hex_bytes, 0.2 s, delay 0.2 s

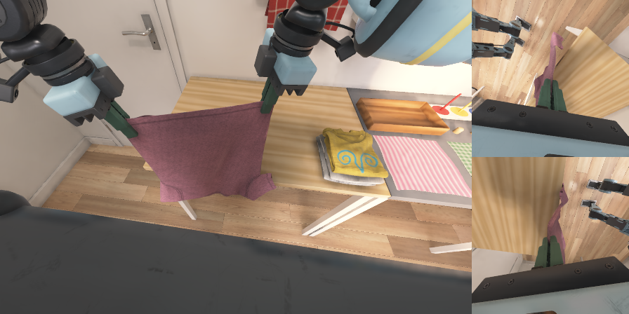R 64 233 298, -17 98 7, 20 11 -97, 3. L -215 249 242, 18 98 3, -21 1 98, 3. Base. Head 8 55. Camera 535, 0 82 57, 100 0 0

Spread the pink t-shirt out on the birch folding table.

7D27B680780B80D7E9FFC8388237FD7F87FC7EEFE8800800800800800
